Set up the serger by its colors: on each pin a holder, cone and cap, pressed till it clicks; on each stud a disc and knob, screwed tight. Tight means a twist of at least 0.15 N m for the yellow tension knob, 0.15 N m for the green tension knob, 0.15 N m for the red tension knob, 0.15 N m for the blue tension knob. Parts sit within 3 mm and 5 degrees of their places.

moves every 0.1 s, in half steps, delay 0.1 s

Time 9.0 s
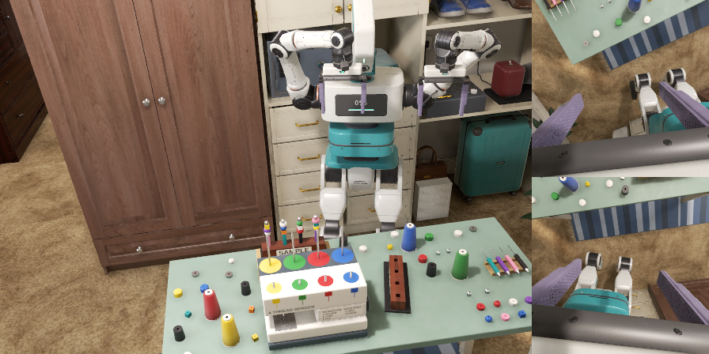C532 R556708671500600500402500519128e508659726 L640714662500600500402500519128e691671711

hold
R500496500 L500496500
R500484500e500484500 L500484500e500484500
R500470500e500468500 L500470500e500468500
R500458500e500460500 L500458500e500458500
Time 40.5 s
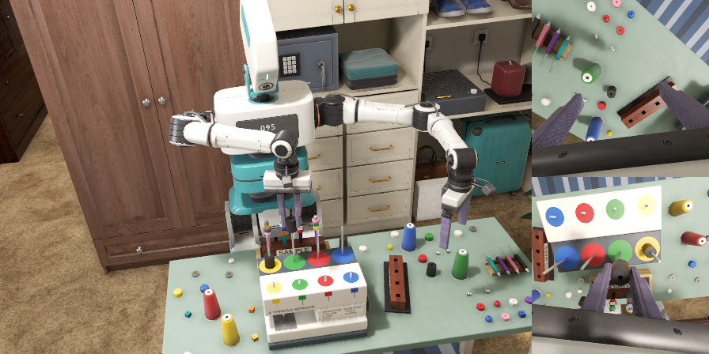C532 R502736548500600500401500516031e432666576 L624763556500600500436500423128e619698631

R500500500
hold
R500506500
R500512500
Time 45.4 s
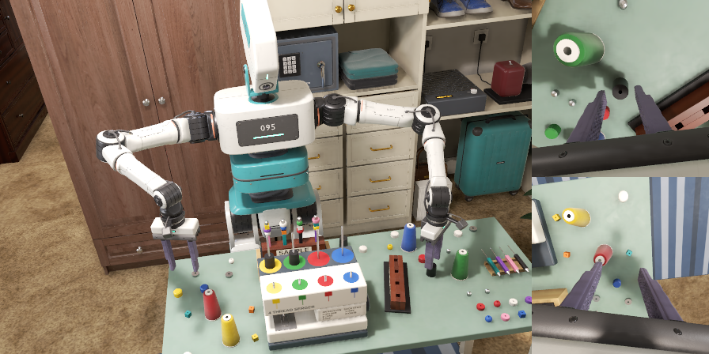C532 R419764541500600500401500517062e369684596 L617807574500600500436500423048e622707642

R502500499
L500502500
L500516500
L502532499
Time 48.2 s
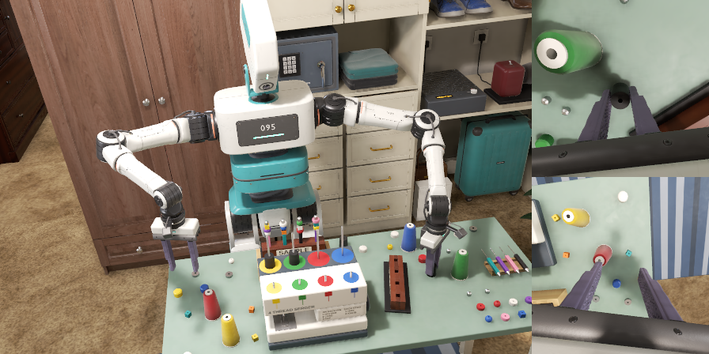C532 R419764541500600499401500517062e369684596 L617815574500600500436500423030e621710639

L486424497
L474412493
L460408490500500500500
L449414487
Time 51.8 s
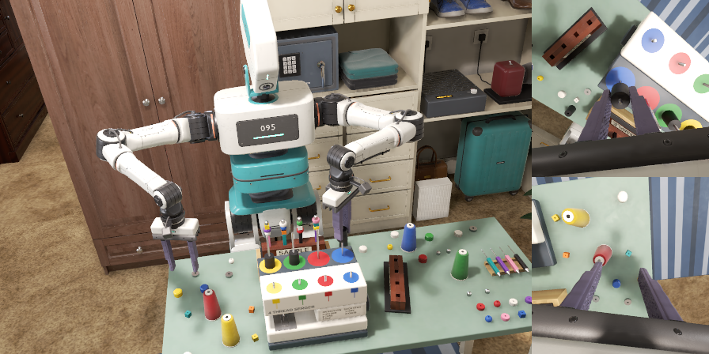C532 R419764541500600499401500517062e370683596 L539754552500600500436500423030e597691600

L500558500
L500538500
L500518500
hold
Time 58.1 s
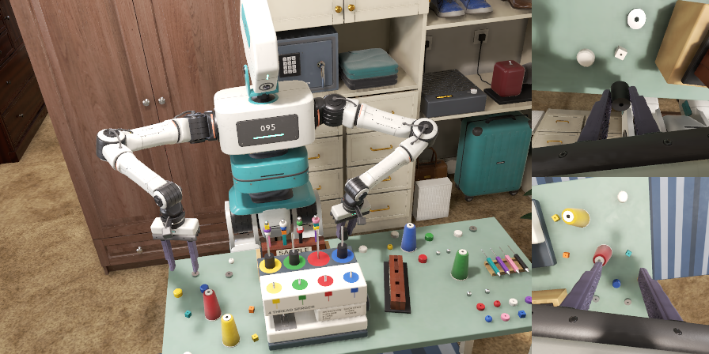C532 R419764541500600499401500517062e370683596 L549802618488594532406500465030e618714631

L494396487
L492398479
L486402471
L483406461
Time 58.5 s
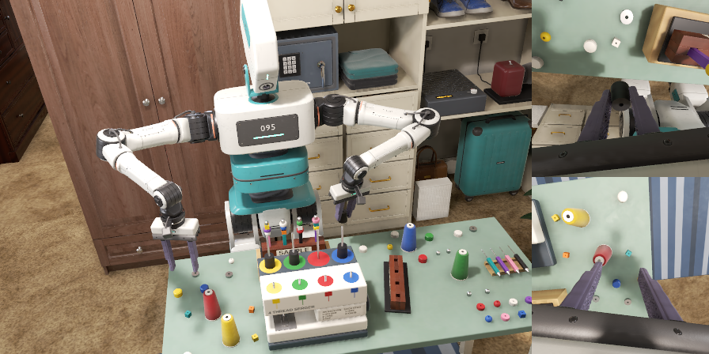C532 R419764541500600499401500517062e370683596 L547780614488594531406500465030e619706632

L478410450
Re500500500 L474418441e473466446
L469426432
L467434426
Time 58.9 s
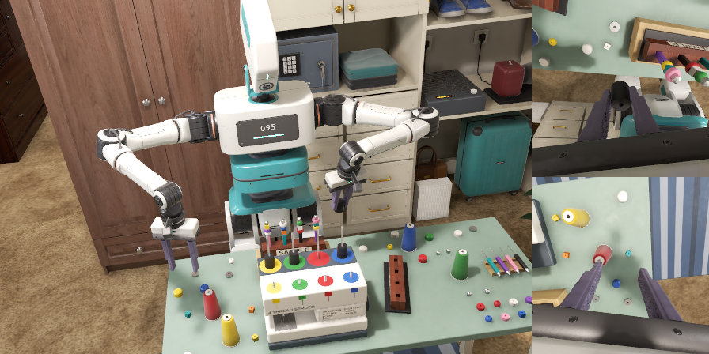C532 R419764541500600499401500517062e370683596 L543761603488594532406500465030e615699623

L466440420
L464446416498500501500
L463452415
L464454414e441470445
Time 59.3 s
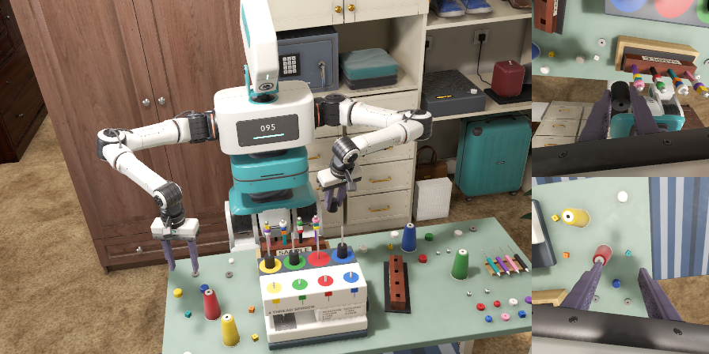C532 R419764541500600499401500517062e370683596 L534747583488594532406500465030e602693605

L464454414
L463456415
L463458415e427466456
L463460412e422456462
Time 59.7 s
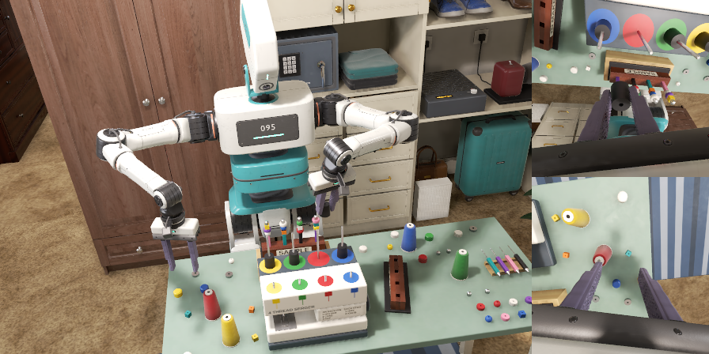C532 R419764541500600499401500517062e370683596 L527738566488594533406500465030e592688596

L466466415e418458467
L475494438e438474477
L488520465e468496487
L496522486e493506497
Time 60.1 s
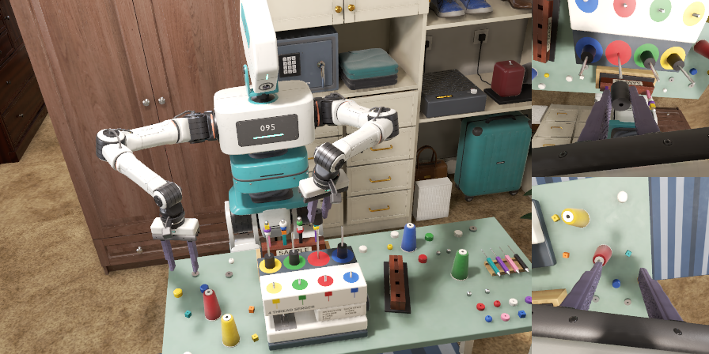C532 R419764541500600499401500517062e370683596 L521735551488594532406500465030e574680588

Le500502500
hold
hold
L503506501
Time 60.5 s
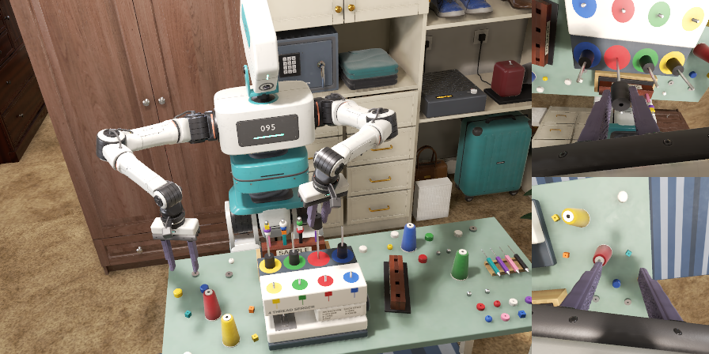C532 R419764541500600499401500517062e370683596 L520736550488594532406500465030e574681588

L503512501
L501518502
L500522500
L500534500
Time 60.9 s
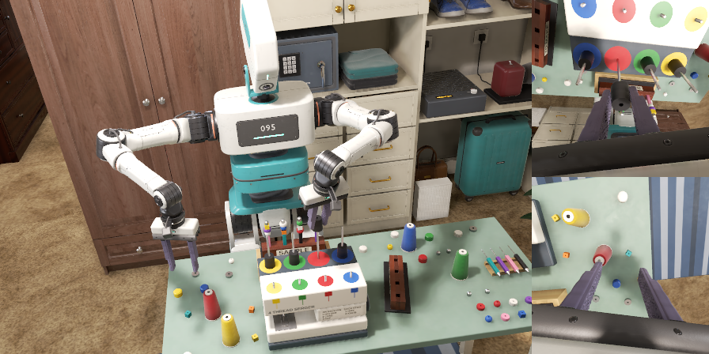C532 R419764541500600499401500517062e370683596 L521739550488594532406500465030e574682588

L500548500
L502568499
L502584499
L500586500
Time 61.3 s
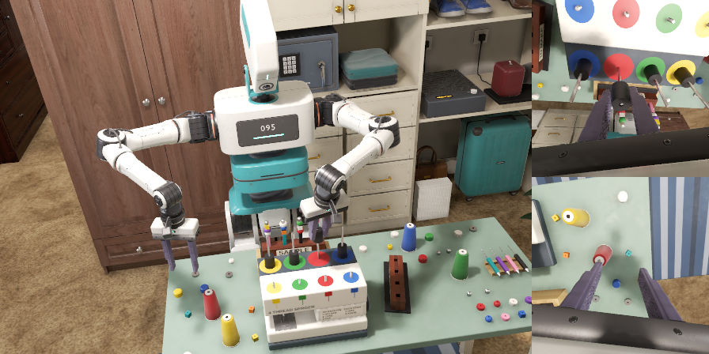C532 R419764541500600499401500517062e370683596 L521751550488594532406500465030e576687588

L500580500
L500560500
L500538500
L500516500
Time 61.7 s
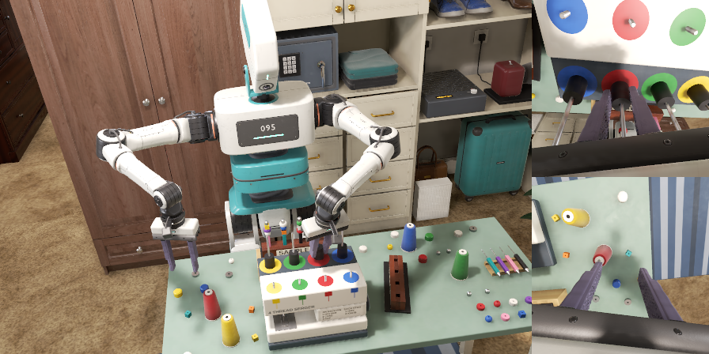C532 R419764541500600499401500517062e370683596 L521766550488594532406500465030e576695587

L500504500
hold
hold
L500500500500500500512
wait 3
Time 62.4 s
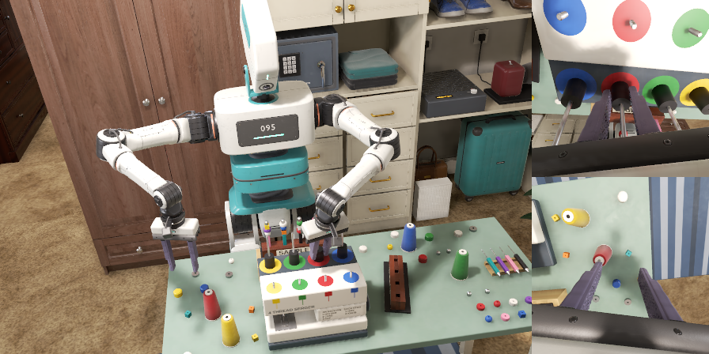C532 R419764541500600499401500517062e370683596 L521768550488594532406500465030e576696587

hold
hold
L500486500
L499462498498498501500
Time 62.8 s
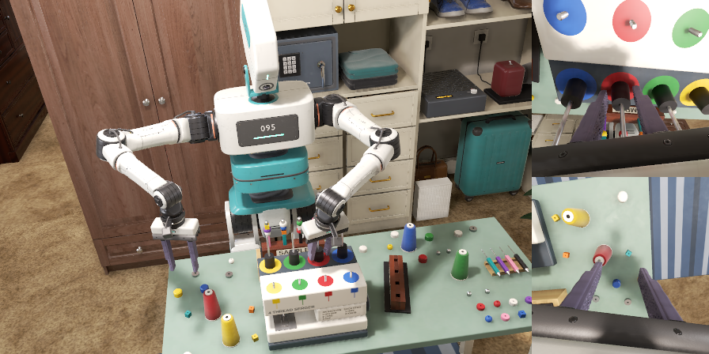C532 R419764541500600499401500517062e370683596 L521767550488594532406500465042e576696587

L499432498497494499500e506458506
L502408499496492498500
L502396499495492496500
L500394500496490498500
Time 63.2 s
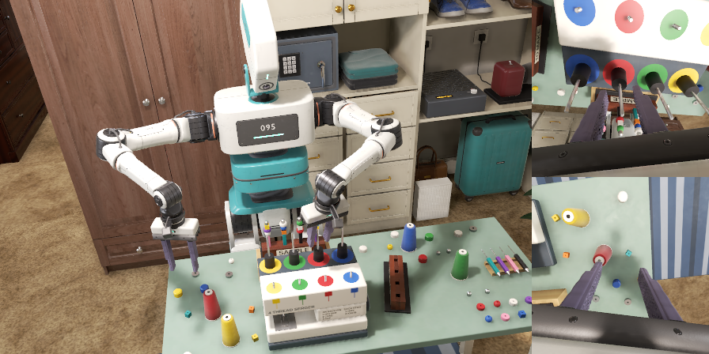C532 R419764541500600500401500517062e370682596 L521751550487595528408500461042e577689588

L504396500494490499500
L515398502494490499500
L539426506495492496500
L573474511495492496500e552482534
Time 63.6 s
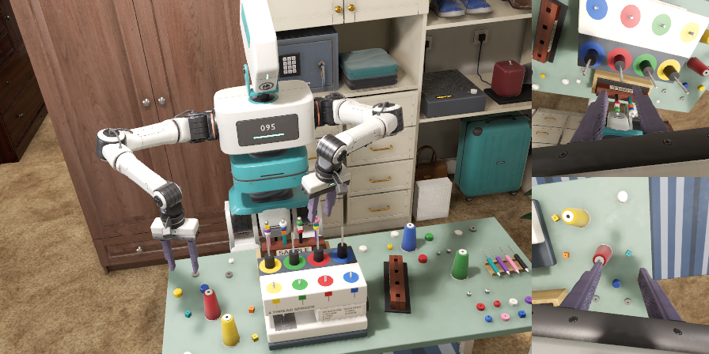C532 R419764541500600499401500517062e370683596 L523729550487596523411499454042e579678591

L594516514496490498520e574504543
L598540516496490498500e575518545
L595550516495492496500
L592552515495492496500
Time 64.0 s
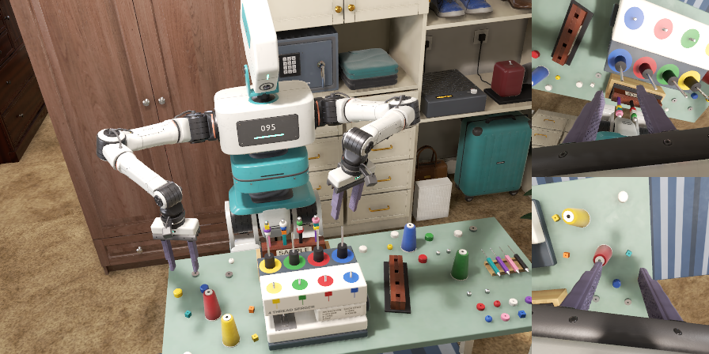C532 R419764541500600499401500517062e370683596 L546734554488598518415499447062e596679603

L592552515495490496500
L593552517495490496500
L595552516495492496500
L595552516497492495500
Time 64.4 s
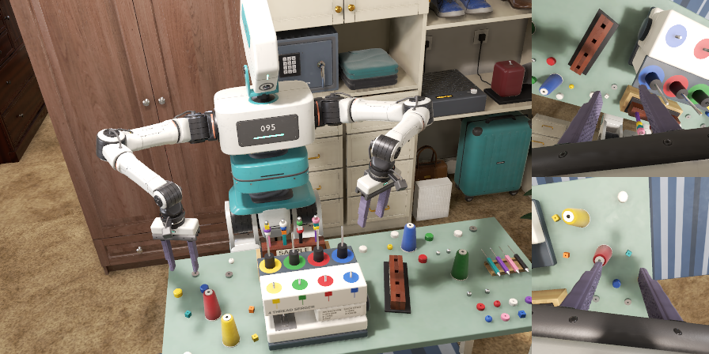C532 R419764541500600499401500517062e369683596 L563744557489598514418499442062e606684611

L592550515497490495500e536520550
L592550515495490496500e534516554
L592550515495490496500
L595552516495490496500
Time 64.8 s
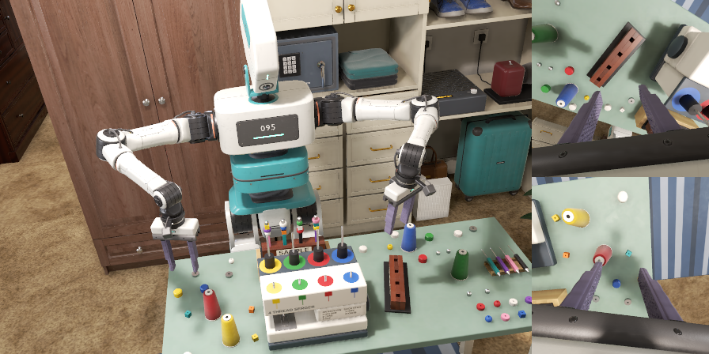C532 R419764541500600499401500517062e369683596 L584755561491599510423499436062e615689623

L595552516495492496500
L593552517496492493500
L592550515496490493500
L594550514495490496500
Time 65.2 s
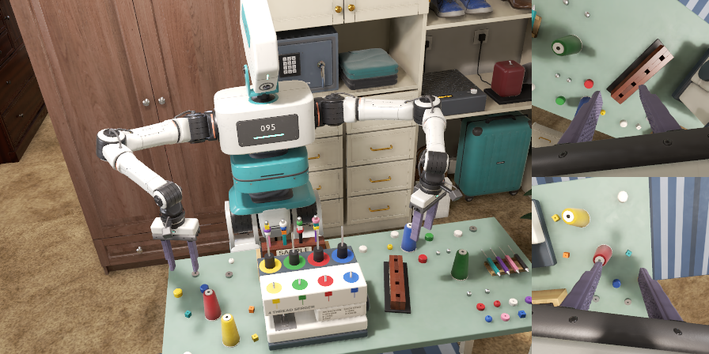C532 R419764541500600499401500517062e369683596 L604767564494600506427500431062e620694633

L595550516495490496500
L595550516496490493500
L592552515496492493500
L591554513494492494500
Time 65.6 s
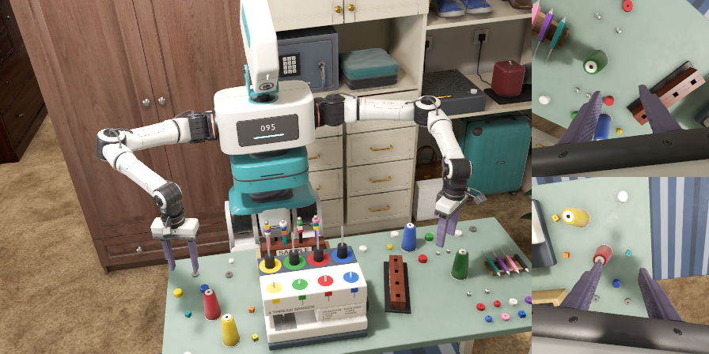C532 R419764541500600499401500517062e370683596 L625778568497600503433500426062e622698640

L576554511495492496500e504506502
L549552510498494497500
L523538502498496497500
L508518502
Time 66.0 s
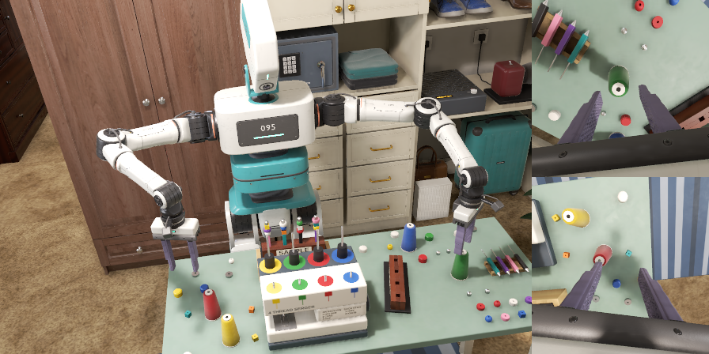C532 R419764541500600499401500517062e370683596 L639790571499600500436500423062e622700640

L502504499
hold
hold
hold
L500516500
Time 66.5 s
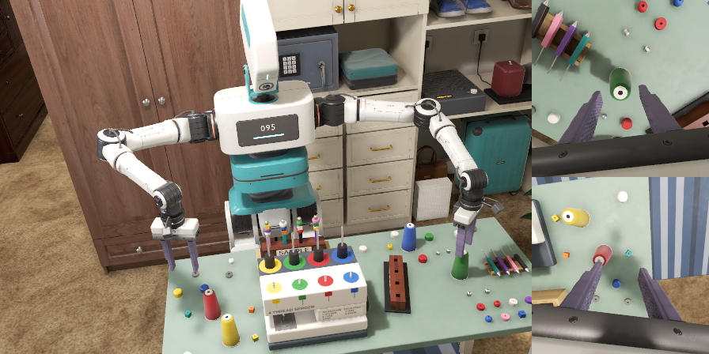C532 R419764541500600499401500517062e370683596 L639791570500600500437500423062e622701640

L500532500
L498546501
L498550501
L500548500
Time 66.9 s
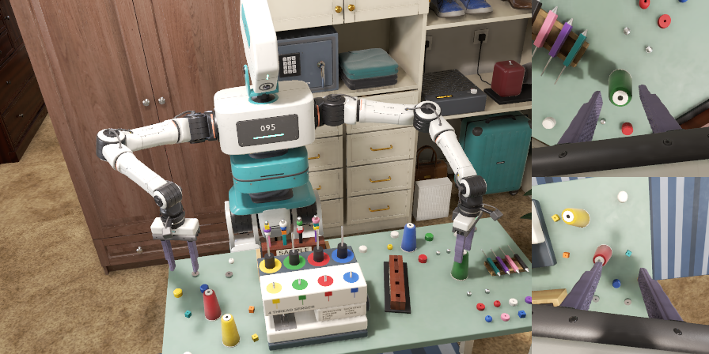C532 R419764541500600499401500517062e370683596 L639800571499600500437500423062e621703637

L500540500
L500522500
hold
L500500500
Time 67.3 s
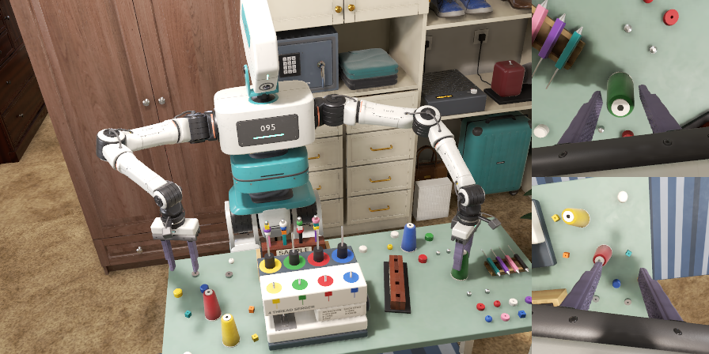C532 R419764541500600499401500517062e370683596 L639805571500600500437500423062e620705636

L500500500500500500476
hold
hold
hold
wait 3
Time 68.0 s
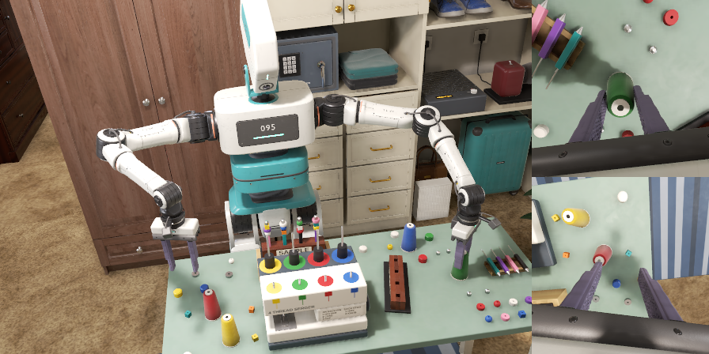C532 R419764541500600499401500517062e370683596 L639805571500600500437500423044e620705636

hold
L500474500500500500490
L500446500
L500418500
L500400500
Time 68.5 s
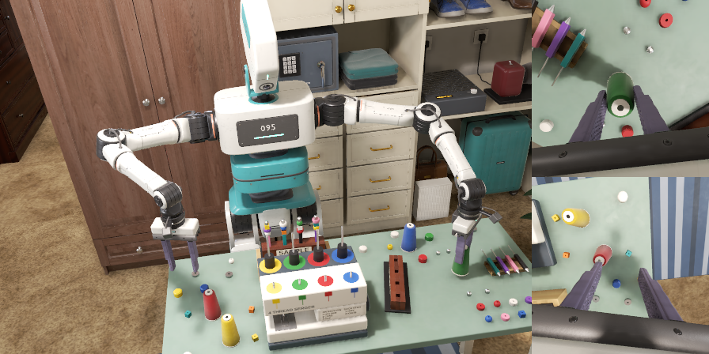C532 R419764541500600499401500517062e370683596 L639797571500600500437500423044e621703638

L500392500
L498394501
L494394499
L486394497e499474506
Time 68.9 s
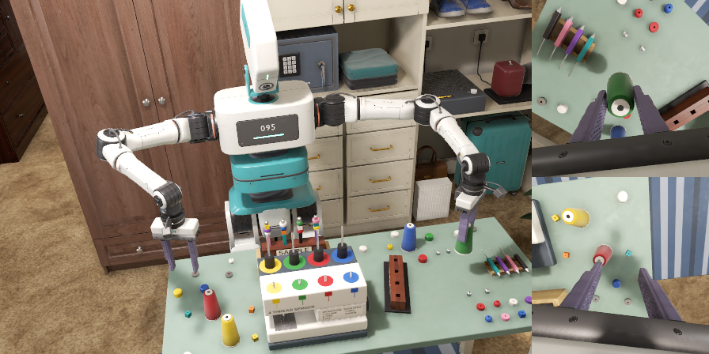C532 R419764541500600499401500517062e370683596 L639774571500600500437499423044e623699643

L476398496e498472501
L465402496
L450408492
L436418488
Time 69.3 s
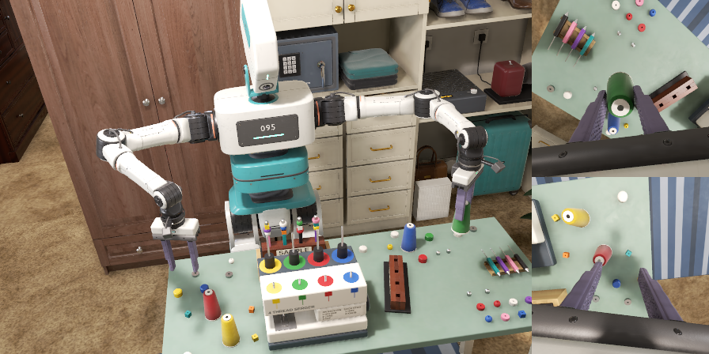C532 R419764541500600500401500517062e370683596 L633752570500600500437500423044e623693644

L422430488
L412442487
L405456484
L401466485
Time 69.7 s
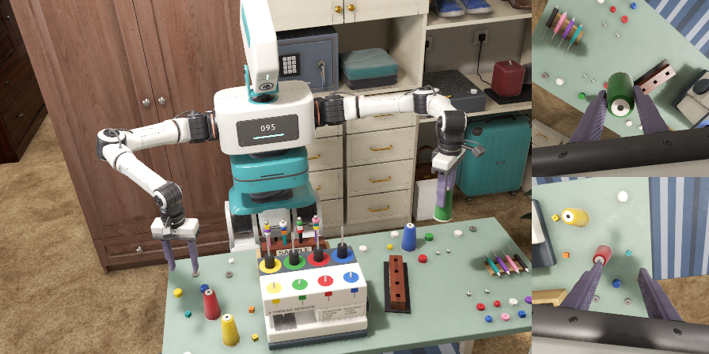C532 R419764541500600499401500517062e370683596 L613737566500600500437500423044e621688638

L398474484
L395478483e482474460
L396480485e479472459
L396478485e475472457
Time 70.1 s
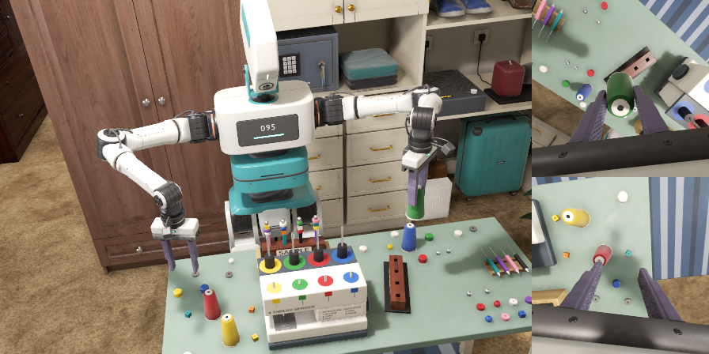C532 R419764541500600499401500517062e370683596 L593732563500600500437500423044e618685632

L398480484
L397478482500500500500
L395478483
L396480485
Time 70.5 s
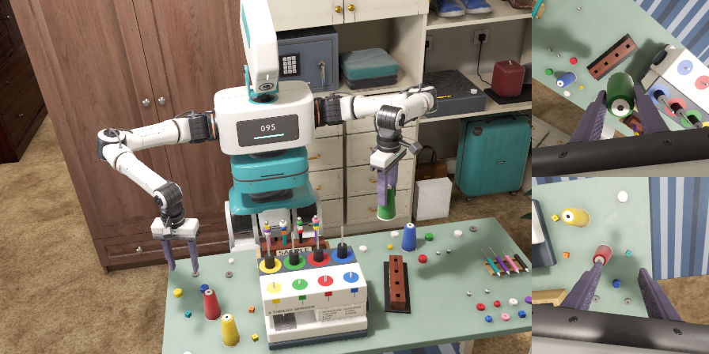C532 R419764541500600499401500517062e370683596 L570727559501600500437501423044e612679621

L396480485
L398478484
L397478482e439468451
L397478482
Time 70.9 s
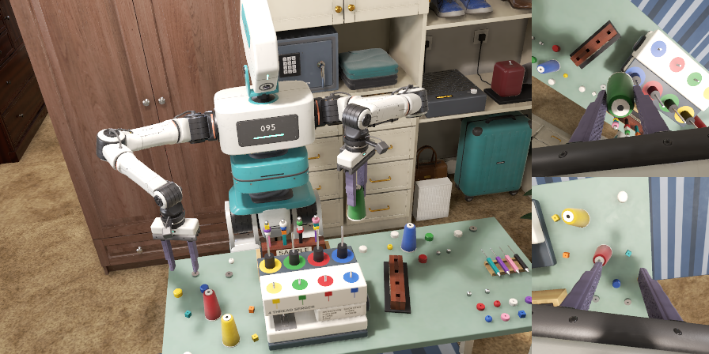C532 R419764541500600499401500517062e370683596 L545722555500600500437501423044e597672606

L396480485
L396482485
L395484483
L395490483
